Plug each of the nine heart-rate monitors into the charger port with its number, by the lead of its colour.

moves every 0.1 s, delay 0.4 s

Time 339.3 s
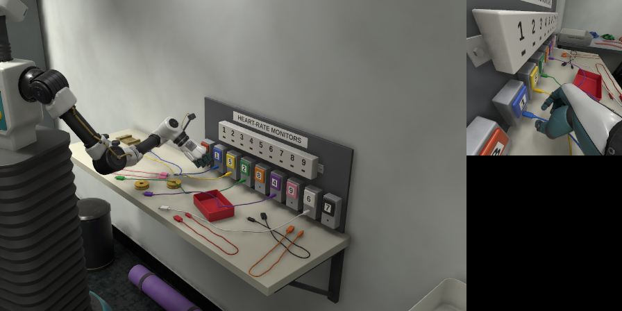C524 R476723731541585533563500423012t515528625i515566626m506543574r490540566l479539559e388695674

hold
R499498501
hold
hold
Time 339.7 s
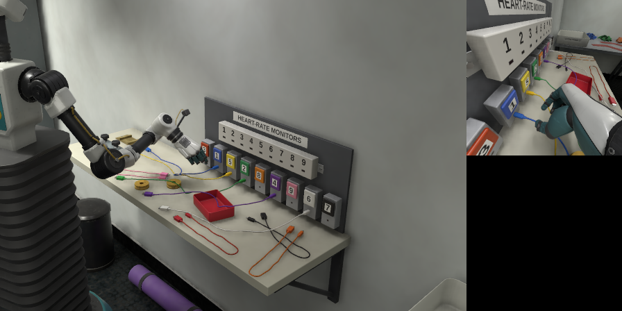C524 R471718727541585533563500423012t515528625i515566626m506543574r490540566l479539560e388695668

hold
R494491497499500498500t500499500i500501500
R488484492498500497500
R483484489497500497500
R483490489497500498500
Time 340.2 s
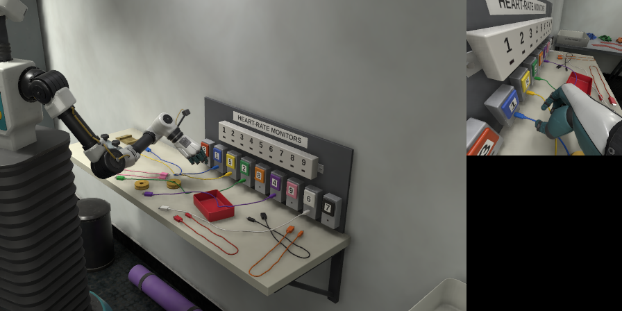C524 R472718727541585533563500423012t515528625i515566626m506543574r490540566l479539560e388695668

R489495494
hold
hold
hold
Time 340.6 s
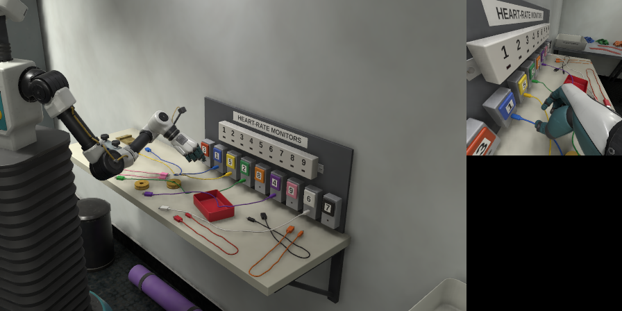C524 R468714725544584531563496423013t515527625i515567626m506544574r490540566l479539560e388695664

hold
hold
B499497500
B498493499
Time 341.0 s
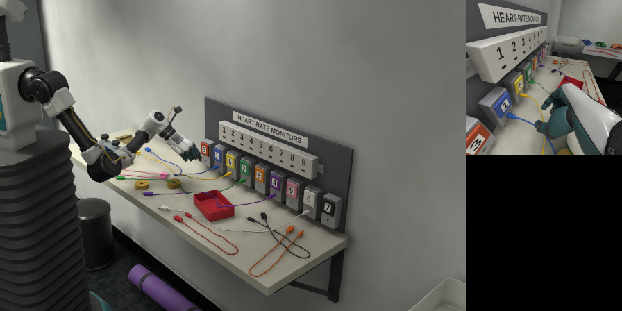C524 R466713723544584530563494423013t515527625i515567626m506544574r490540566l479539560e387695663

B496489498
B494484497
B492479497
B491475496
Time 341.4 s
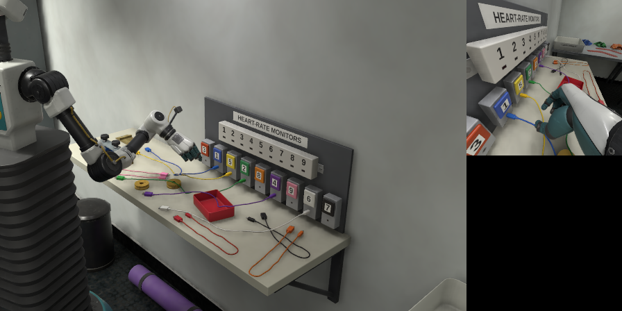C524 R466713723544584530563494423013t515527625i515567626m506544574r490540566l479539560e387695662

B489471495
B488467495
B487464495
B486462494
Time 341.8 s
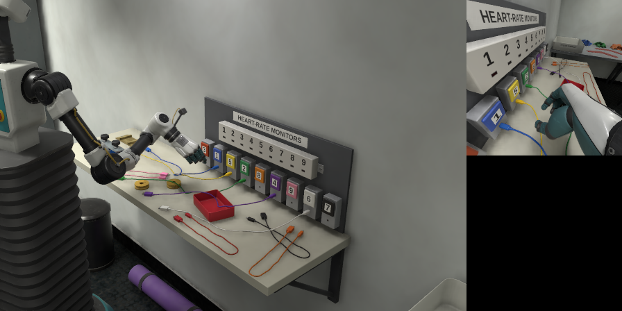C524 R472713716545584530563494422013t515527625i515567626m506544574r490540566l479539560e392695657

B485460493
B484458493
B484456493
B483456493
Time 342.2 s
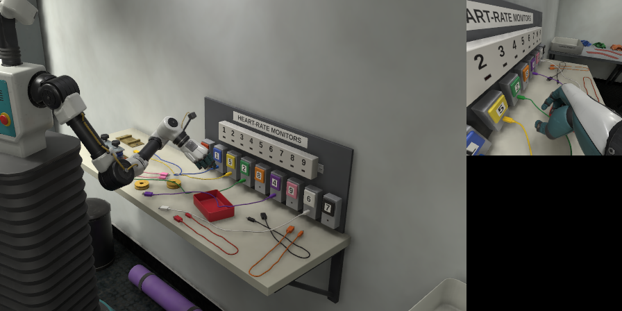C524 R482713703545584529561494421013t515527625i515567626m506544574r490540566l479539560e401695646

B483456493
B483456493
R498498500 B485457493
B485457493
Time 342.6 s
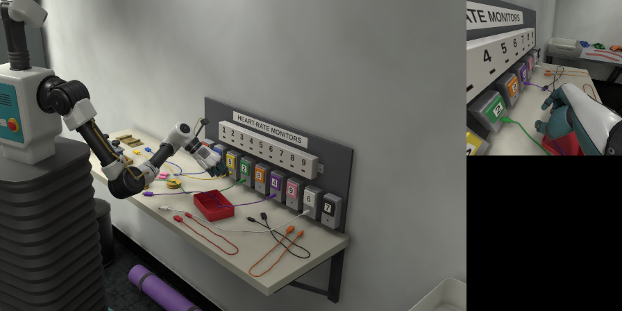C524 R495713686546584528560494420013t515527625i515567626m506544574r490540566l479539560e413695631

B486461494
B486462494
B487465494
B488468495
